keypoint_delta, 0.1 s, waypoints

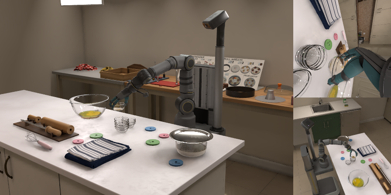R -161 468 1737, -35 82 45, -79 0 -61, 72, tips 15 -5 104, 18 79 105, 3 81 105. Base. Camera 614, 0 24 97, 100 2 0

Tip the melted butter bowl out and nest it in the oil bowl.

R521518477478495497505496508t501516502i500492501m501493500 B500501500
